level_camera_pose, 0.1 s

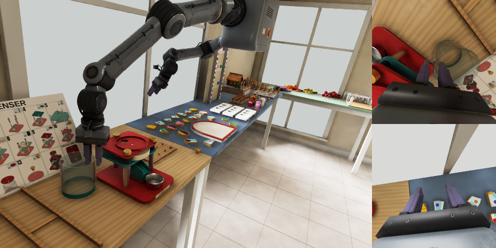R -163 351 1431, -46 84 30, 49 -4 87, 57. L -261 429 698, 0 100 0, -100 0 -2, 24. Base. Camera 550, 4 35 94, 99 -12 0
R459588608454584530549496587057 L435607425500600500400500498024 B500500500

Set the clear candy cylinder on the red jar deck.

L434610425500600500400500498024
